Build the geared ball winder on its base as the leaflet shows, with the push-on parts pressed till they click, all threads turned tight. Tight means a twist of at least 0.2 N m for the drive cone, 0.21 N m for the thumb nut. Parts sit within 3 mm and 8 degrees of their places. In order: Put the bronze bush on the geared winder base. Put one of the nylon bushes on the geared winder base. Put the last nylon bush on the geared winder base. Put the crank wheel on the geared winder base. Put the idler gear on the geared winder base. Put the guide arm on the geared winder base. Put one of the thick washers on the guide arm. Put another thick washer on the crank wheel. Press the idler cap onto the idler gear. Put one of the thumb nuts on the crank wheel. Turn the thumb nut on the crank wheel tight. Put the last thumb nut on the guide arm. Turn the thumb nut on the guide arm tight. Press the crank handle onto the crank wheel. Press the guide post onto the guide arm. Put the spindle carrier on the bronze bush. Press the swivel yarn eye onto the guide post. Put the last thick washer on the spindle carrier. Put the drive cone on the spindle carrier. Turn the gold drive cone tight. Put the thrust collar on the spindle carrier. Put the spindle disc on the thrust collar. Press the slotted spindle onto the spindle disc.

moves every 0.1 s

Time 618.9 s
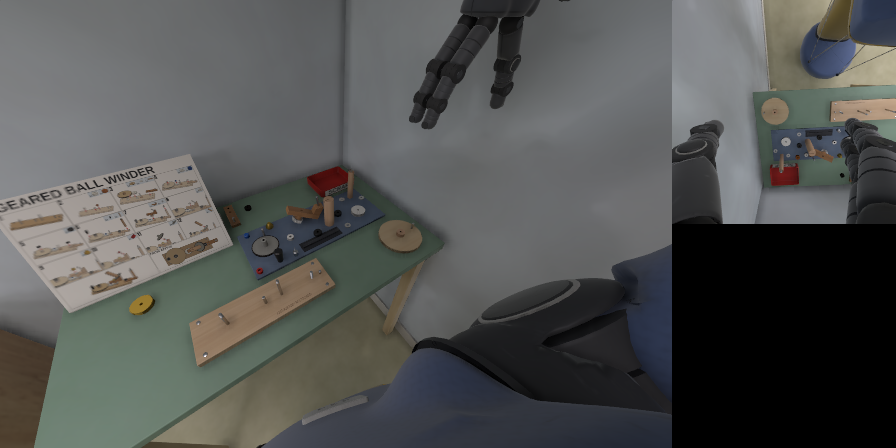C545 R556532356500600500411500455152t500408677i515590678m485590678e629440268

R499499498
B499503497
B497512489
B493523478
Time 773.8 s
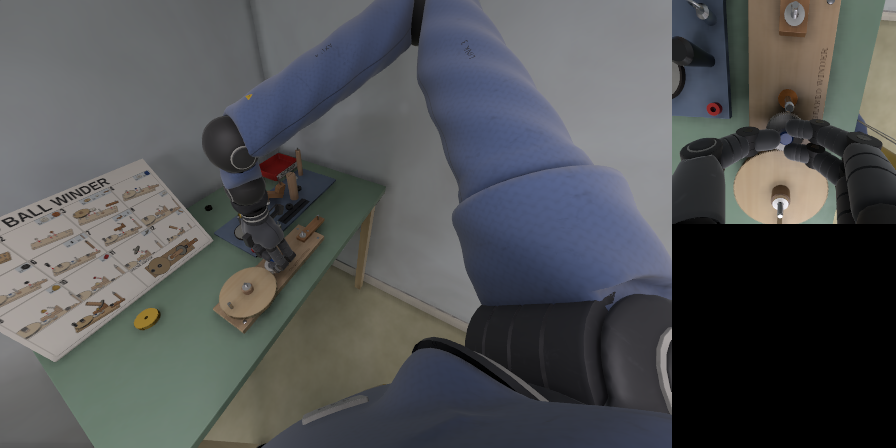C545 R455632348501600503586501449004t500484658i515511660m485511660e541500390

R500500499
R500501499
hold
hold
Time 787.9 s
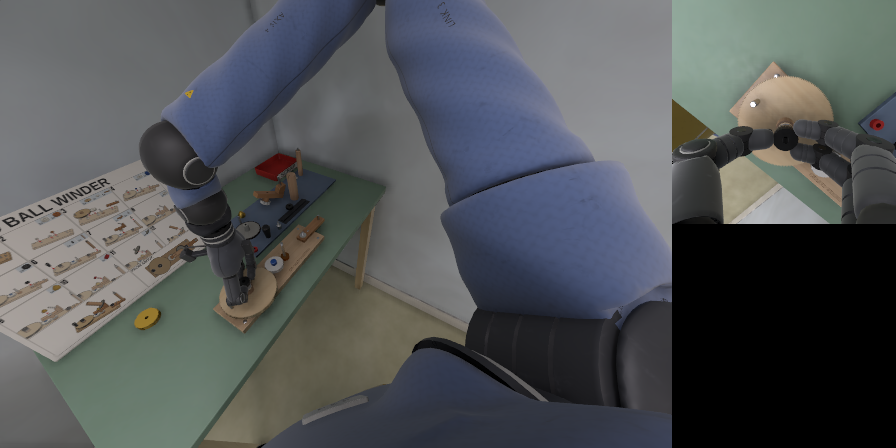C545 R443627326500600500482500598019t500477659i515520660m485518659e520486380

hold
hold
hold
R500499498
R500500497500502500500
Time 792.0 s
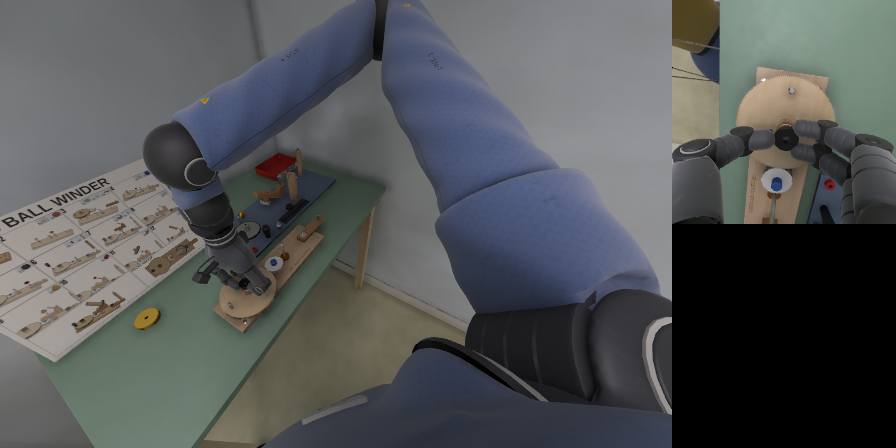C545 R444628326500600500410500544019t500478658i515520661m485519660e523506389

hold
hold
hold
R500499499500500500500
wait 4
R500498498500498500500t500503499i500496498m500497498
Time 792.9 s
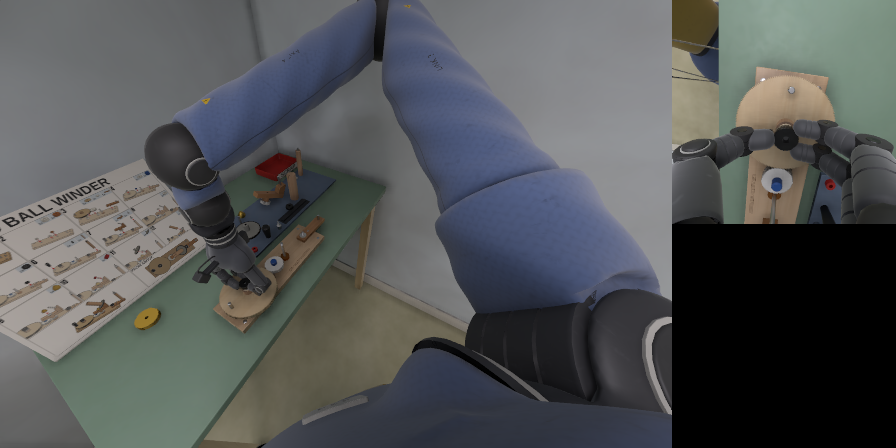C545 R444628326499600500410500544019t500478658i515520661m485518660e523506390

R500498498500497499500t500500501i500499500m500499500
R500498498500494499500t500498500i500501500m500501500
R500498498500489500500t500497499i500502500m500503500
R500499498500475501500t500496499i500503499m500504499
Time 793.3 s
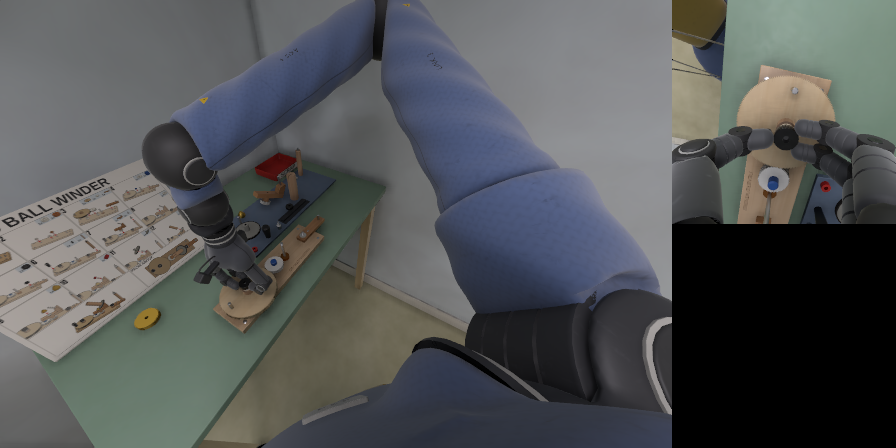C545 R444627326500600500407500536023t500476659i515522661m485520660e523506389

R500499499500460501500e503497499
R499499499500453500500t500499500i500502500m500502500
R499499500501452500500i500501500
R499499500501452501500e502496499
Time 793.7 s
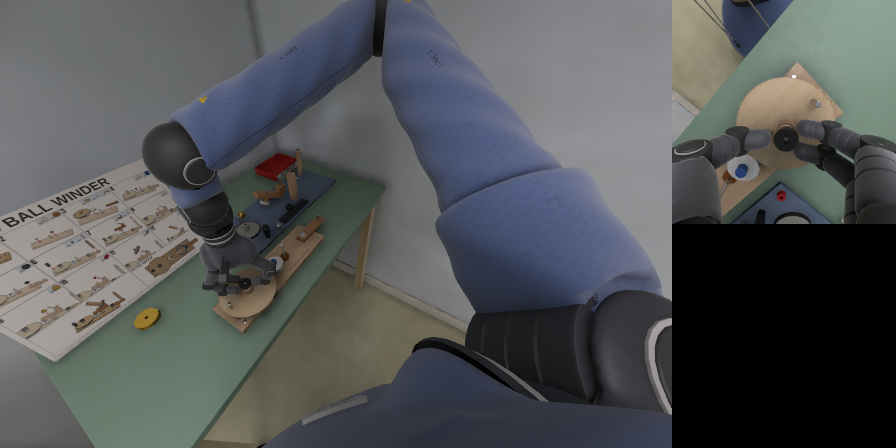C545 R444627326500600499402500482028t500473658i515524661m485523660e523504389

R499499500500452501500m500501500
R499498500500452501500e502495498
R499499500500452500500
R499499499500451500500
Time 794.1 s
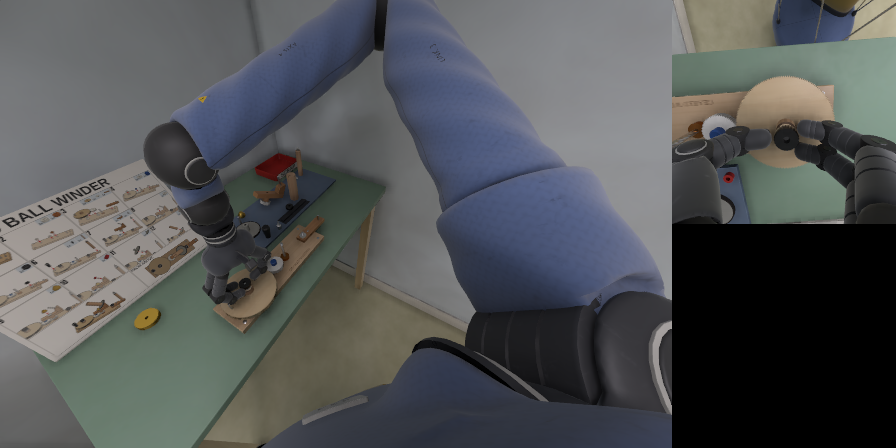C545 R443628327500600500445500417028t500474658i515524661m485524660e523502388

R498499499500452501500e501496498
R498499499501452501500
R499498498501452501500
R499499498500452501500e501495497
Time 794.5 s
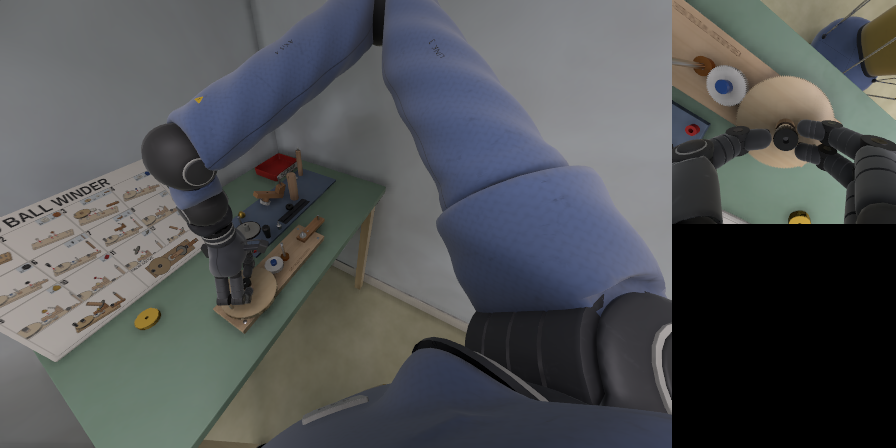C545 R443628327500600500513500401028t500474658i515524661m485524660e522500387

R499499499500452500500
R499499499500452500500
R498499498500452501500e500497498
R498499497500452501500
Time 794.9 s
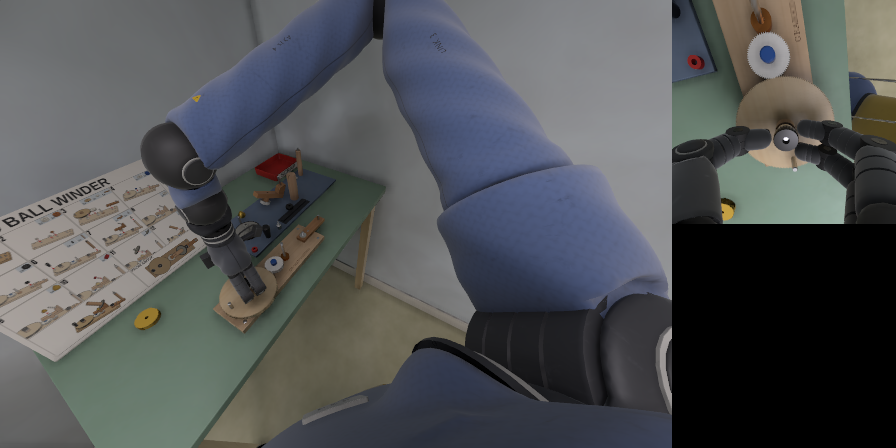C545 R443628327500600500568500427028t500474658i515524661m485524660e521497385

R499498497500452501500
R500498498500452501500e501495497
R500499498501452501500
R500499497501452501500
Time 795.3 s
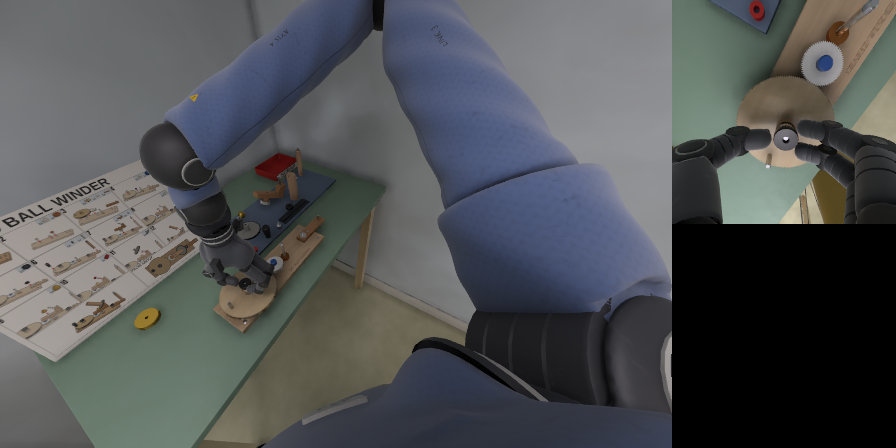C545 R442627326500600500600500499028t500474658i515524661m485524660e520494384

R500499497500452500500e500496498
R500499498500452500500
R500499499500452501500e502494497
R500499499500452501500
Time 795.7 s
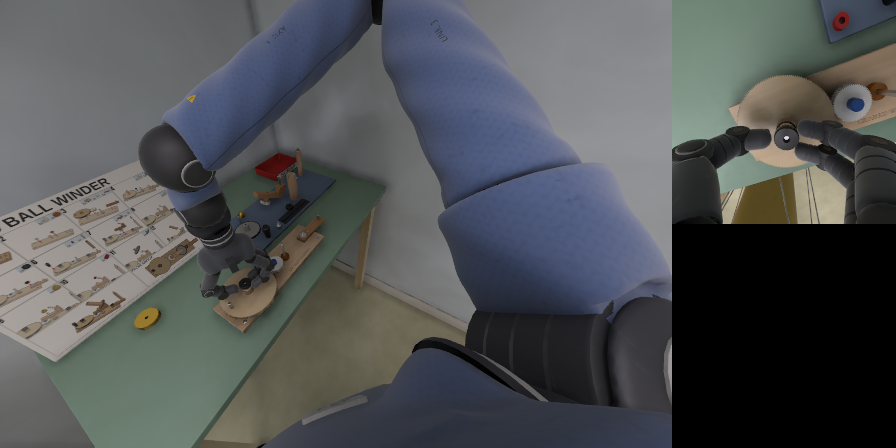C545 R443628326500600500576500564028t500474658i515524661m485524660e520491382

R500498498500452501500
R501499498500451500500e501496498
R501499499500452500500
R500499499500452501500
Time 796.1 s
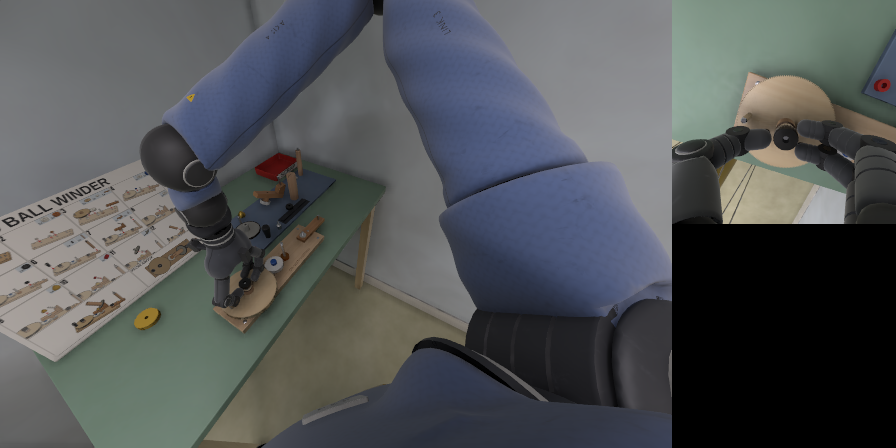C545 R443627326500600500524500597028t500474658i515524661m485524660e520489381

R501499499500452501500e502495498
R501499499500452501500
R500499499501453500500
R500499499500468500500
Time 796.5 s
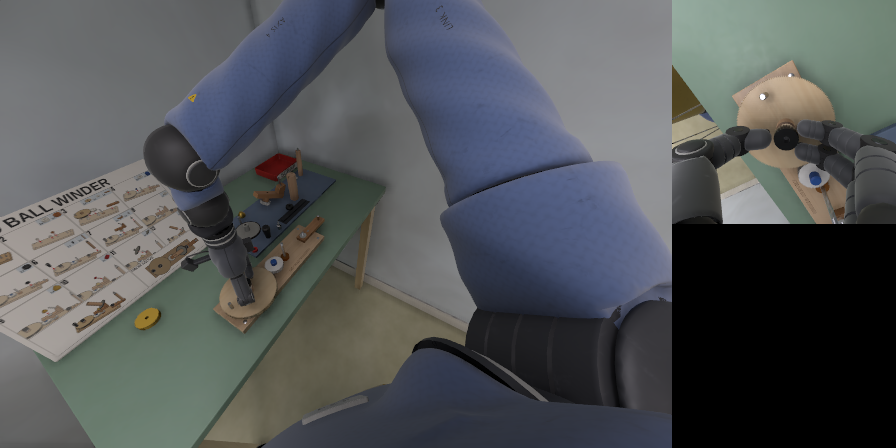C545 R443628326500600500455500589028t500474658i515524661m485524660e519487380

R500499499500487500500e502498499
R500499499
hold
Rt500503500i500497499m500498500
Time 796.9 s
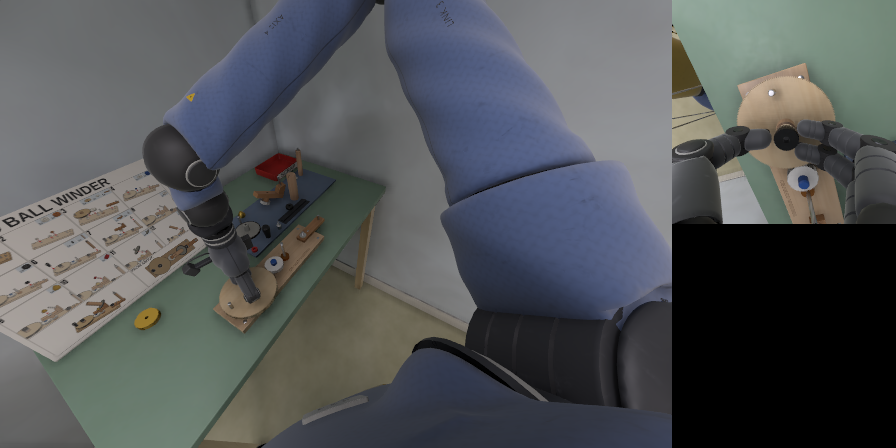C545 R444628326500600500438500578028t500474658i515524661m485524660e520486379

Rt500505500i500494499m500495500
R499499498500502500500
R499499498500504500500t500504500i500495500m500495500
R500499498500508500500t500499500i500499500m500499500
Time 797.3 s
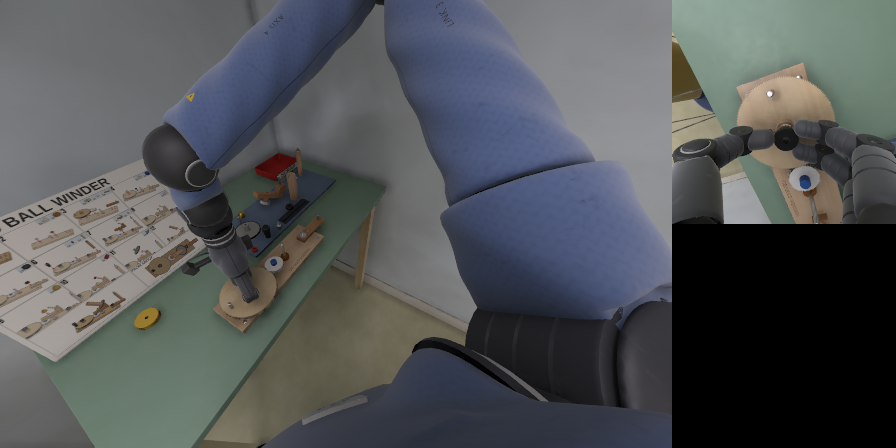C545 R443627326500600500441500581021t500477659i515520660m485521661e520486379

R499499498500522500500t500502498i500498498m500497498
R499499498500537499500t500505497i500495497m500495497e501506504
R499499498500546499500t500507497m500494497
R499499498500548499500t500507497i500494498m500493497e502507504
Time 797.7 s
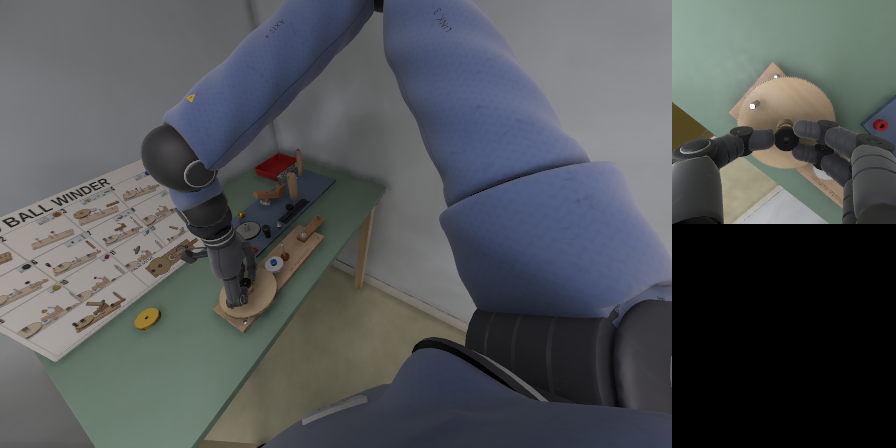C545 R443628326500600499492501600019t500478658i515520660m485521660e520488381

R499499499500549500500t500507497i500494498
R499498499501548500500
R499499499500548499500e501506504
R499499499500548499500
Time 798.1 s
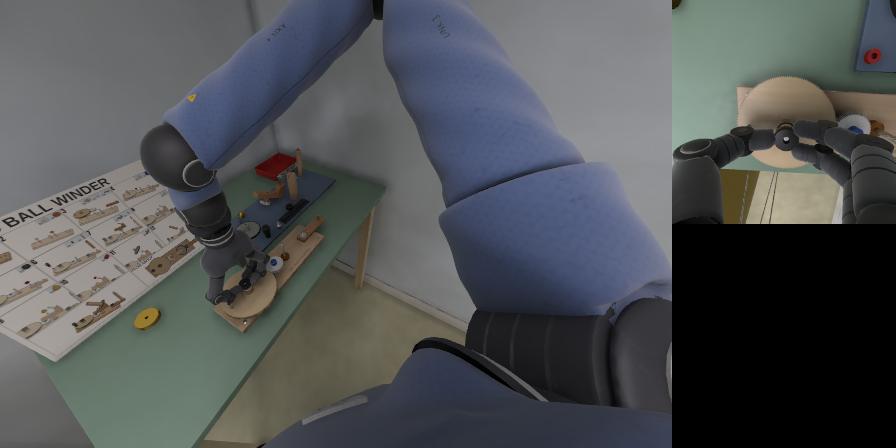C545 R443628326500600499559500581019t500479658i515519660m485520660e520491382

R499499499500549499500
R499499499500549499500e503508504
R499499499500548500500
R500499499501548500500
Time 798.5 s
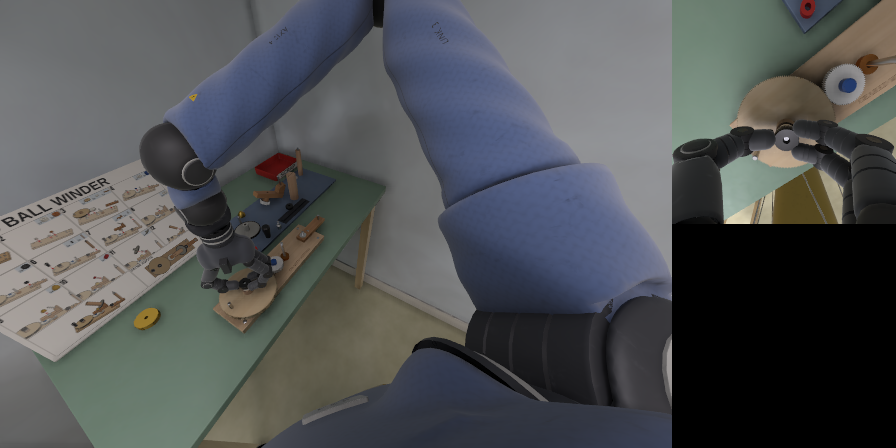C545 R442627326500600500598501522019t500479658i515519660m485520660e521493383

R500498499500548499500e502506504
R500499499500548499500
R500499499500548499500
R500499499500548499500e503507503
